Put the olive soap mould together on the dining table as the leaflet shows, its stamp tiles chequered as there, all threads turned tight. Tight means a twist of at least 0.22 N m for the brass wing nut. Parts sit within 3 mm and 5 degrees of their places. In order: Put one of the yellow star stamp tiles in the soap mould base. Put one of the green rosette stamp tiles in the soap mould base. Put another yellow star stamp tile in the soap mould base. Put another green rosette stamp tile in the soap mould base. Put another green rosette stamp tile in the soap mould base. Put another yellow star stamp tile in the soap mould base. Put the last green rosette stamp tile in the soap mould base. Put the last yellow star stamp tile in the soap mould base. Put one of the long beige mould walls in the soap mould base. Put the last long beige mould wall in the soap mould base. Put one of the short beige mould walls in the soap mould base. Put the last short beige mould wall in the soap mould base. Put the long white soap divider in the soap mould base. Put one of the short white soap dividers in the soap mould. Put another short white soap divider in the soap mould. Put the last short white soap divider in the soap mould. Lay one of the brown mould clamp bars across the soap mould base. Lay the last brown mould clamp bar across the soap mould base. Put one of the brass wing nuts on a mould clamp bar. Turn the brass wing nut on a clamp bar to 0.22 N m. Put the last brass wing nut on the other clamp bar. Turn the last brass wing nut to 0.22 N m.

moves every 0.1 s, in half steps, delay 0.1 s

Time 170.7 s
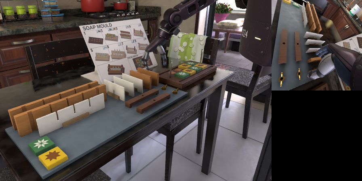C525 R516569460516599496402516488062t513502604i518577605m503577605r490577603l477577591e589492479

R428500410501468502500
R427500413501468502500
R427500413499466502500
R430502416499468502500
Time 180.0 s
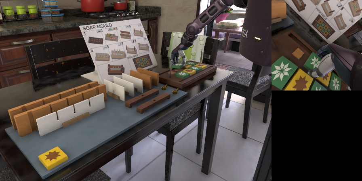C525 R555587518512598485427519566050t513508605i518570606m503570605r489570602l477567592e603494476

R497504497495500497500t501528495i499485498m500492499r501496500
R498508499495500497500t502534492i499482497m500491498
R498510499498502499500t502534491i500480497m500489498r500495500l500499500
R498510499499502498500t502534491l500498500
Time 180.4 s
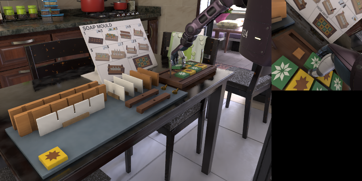C525 R555589518513597482428522565048t513509605i517570605m503570605r490569602l477567592e602496476

R499510498t501526495i500485498m500492499r500496500l500499500
R499504496500500500500t500509500i500495500m500497500r500499500
Rt500499500i500501500m500501500r500501500l500503500
Rt500497500i500503500m500503500r500504500l500505500
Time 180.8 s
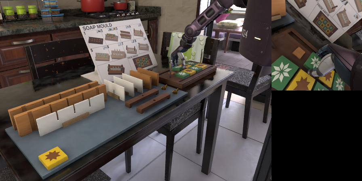C525 R555590518514597481428523566050t514508605i517571605m503570605r490569603l477566592e600497477

Rt500496500i500505500m500505500r500506500l500506500
R499500496t499495500i500506500m500506500r500506500l501507500
Ri500503500m500503500
Rt499499500
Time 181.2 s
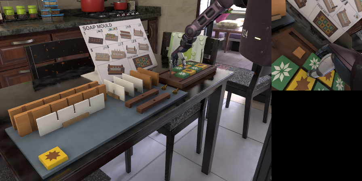C525 R555591518514597481428523566060t513503605i517576605m503576605r490576603l477574592e600497477

Ri500499500l500502499
R499498496
R503498495
R502498493l500500501
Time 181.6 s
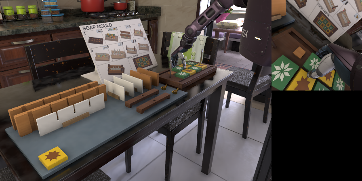C525 R555591517514597481428523566061t513503605i517576605m503576605r490576603l477577591e600497477

R502498493
Rl500501500
Rl500501500
hold
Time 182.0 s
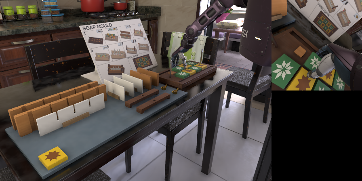C525 R555591517514597481428523566060t513503605i517576605m503576605r490576603l477576591e601496477

hold
R498484501
R494468500t500499500i500501500m500501500l500501500
R485464485500496500500
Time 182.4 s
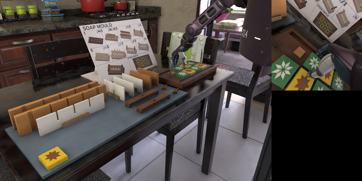C525 R555589517514597481428523566060t513503605i517576605m503576605r490576603l477577591e602496476

R475466464501488502500
R461466438502482501500e511478495
R450466419502476501500
R443466410501472504500
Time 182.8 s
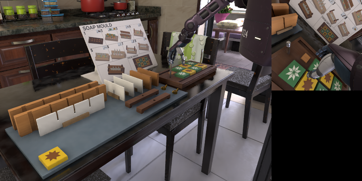C525 R549581508515598484422521559062t513502605i517577605m503577605r490576603l477577591e604491475

R440470407501472504500
R440474407501472504500
R439476405501470504500e495508504
R437478406501468504500e490512507
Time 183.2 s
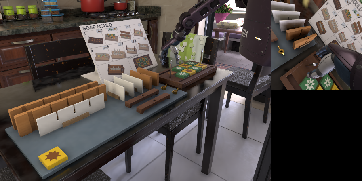C525 R537575489515598489411518541062t513502605i517577605m503577605r490576603l477577591e605488475

R438480408501468504500e474514512
R436484408499468504500e463516515
R437486410499468504500e451518516
R436490408499466504500e440520517
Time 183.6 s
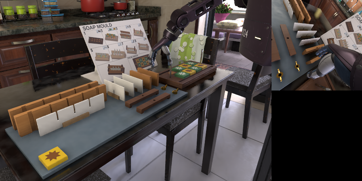C525 R524571470514599493403515519062t513502605i517577605m503577605r490576603l477577591e600491477

R434492409499466504500e434524517
R432496409501466502500
R435498411501466502500
R435500411499466504500
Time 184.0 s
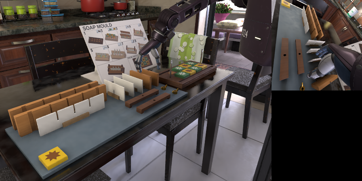C525 R511570451514599497401513494062t513502605i517577605m503577605r490576603l477577591e586496480

R432504409499466504500
R433506411499466504500
R435508411497468503500
R435508411497470503500
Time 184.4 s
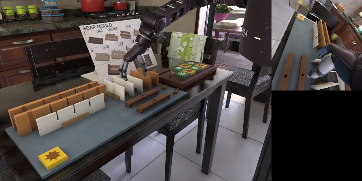C525 R495571429511599499406510467062t513502605i517577605m503577605r490576603l477577591e560503479

R435510411499472504500e402520470
R435512413499474504500
R437512412499474504500
R439512409497476505500
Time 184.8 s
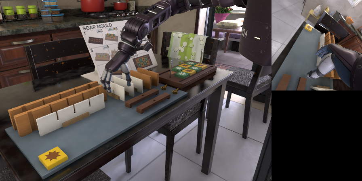C525 R481574410509600500415508448062t513502605i517577605m503577605r490576603l477577591e539508470

R439514411497480505500
R439514411497482503500
R441514411499484502500
R442516408499486504500e431514426
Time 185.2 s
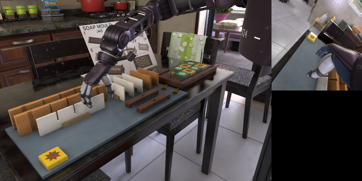C525 R468577391508600500423506436062t513502605i517577605m503577605r490576603l477577591e522513456

R444516408497488505500
R443516410497488505500
R443516410497490505500
R445518410497492505500
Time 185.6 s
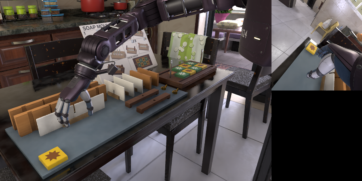C525 R455581371505600498429503429062t513502605i517577605m503577605r490576603l477577591e510517438

R448520413497494505500
R458520427499496504500
R470518446499496502500
R483520471
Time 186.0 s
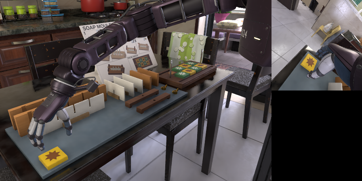C525 R447584356504600498432501427062t513502605i517577605m503577605r490576603l477577591e505520423

R493518491
R500514500
hold
R502502499
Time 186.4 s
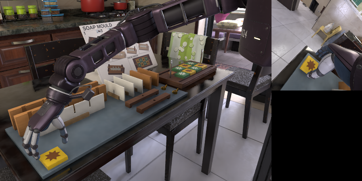C525 R445588354504600497433500426062t513502605i517577605m503577605r490576603l477577591e505523417

hold
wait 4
R504500499
hold
hold
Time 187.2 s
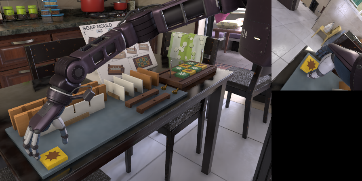C525 R446588354504600497432500426062t513502605i517577605m503577605r490576603l477577591e505524417

R502498499
hold
R502500499
R503508497
R503520497e500504492
R501526498
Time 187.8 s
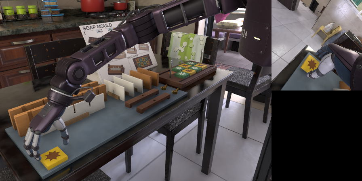C525 R446590354504600497432500426062t513502605i517577605m503577605r490576603l477577591e505524416

R499526498t500503500i500496500m500495500r500496500l500496501
R501522498l500495501
R504516499i500496500m500495500r500496500l500495500
R502506499t500503500i500496500m500495500r500496500l499499499
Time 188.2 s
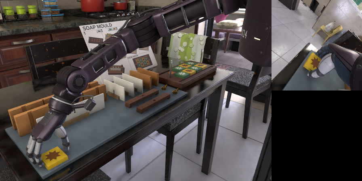C525 R446595354504600497432500426055t513505605i517573605m503572605r490573603l478570593e505527414

Ri500496500m500495500r500496500l499501499
R501500498t500503500i500496500m500495500r500495500l499502498
Rt500498500i500495500m501500500r500495500
Rt500502500i500499500m501500500l500497498
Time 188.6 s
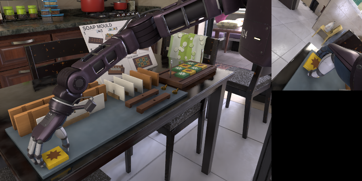C525 R446595354503600497432500426052t513505605i517569605m503569605r490568603l477569593e506527414

Rt500508500i500498500m500499500
Rt500510500r500500499
Rm500498500
Ri500496500m500497500
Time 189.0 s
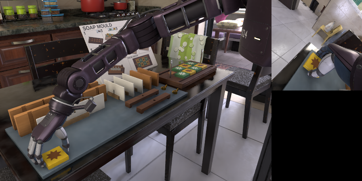C525 R446595354503600497432500426050t513506605i517569606m503569605r490568602l477566591e506527414

Rr500499500
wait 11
R502490501
R506480507501502502500
R517468529502506501500
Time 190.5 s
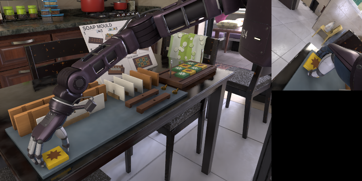C525 R446594355503600497432500426050t513506605i517569606m503569605r490568602l477566591e505526416

R531460556502508499500
R543456577501512498500
R551456589501514498500
R554458593501516498500
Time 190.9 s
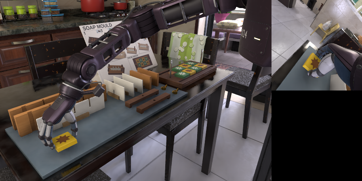C525 R451587365503600498428501431050t513506605i517569606m503569605r490567602l477566591e508521430

R554460593501516498500e550468596
R554462593501518496500e557468590
R556464594501520496500e564470584
R556468594501520498500
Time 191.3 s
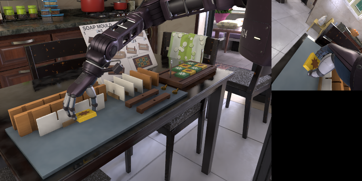C525 R462579386504600498420502440050t513507605i517569606m503568605r490567602l477566591e518515451

R556470594503522497500
R558472592503524495500
R558472594501526496500
R561474595501526498500
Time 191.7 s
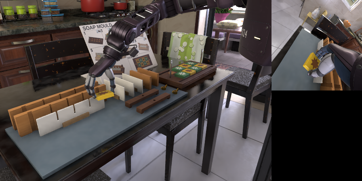C525 R473573406505600499411504454050t513507605i517569606m503568605r490567602l477566591e534510467

R563478594501528498500
R563480594501530496500
R563482594501532496500
R562484592501532498500
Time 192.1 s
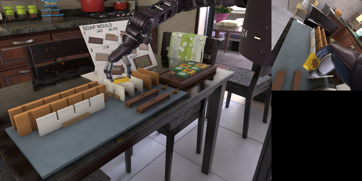C525 R488567430507600497403506477050t513507605i517569606m503568605r490567602l477566591e560503479

R561486591501532498500
R564486592501534496500
R566488591501536496500
R565490589501536496500e590478493
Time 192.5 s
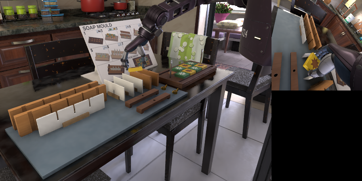C525 R501564450508600496400508502050t513507605i517569606m503568605r490567602l477566591e581496481

R565492589501534496500e588484489
R565492589501534496500
R565492589501536496500
R567492589498536494500
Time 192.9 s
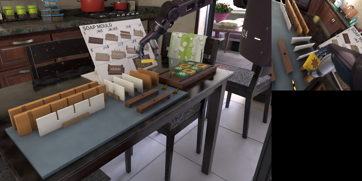C525 R514563468509599494403510524050t513507605i517569606m503568605r490567602l477566591e594493478

R567492589498534494500
R569496588498532494500
R569502588498532494500e537490483
R568514584496530495500e524500489
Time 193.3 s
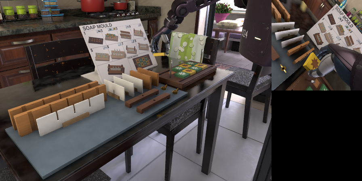C525 R528561487510599490413514548050t513507605i517569606m503568605r490567602l477566591e606489474

R564532579496526493500
R551562560498520494500
R535586542499514496500
R516586520
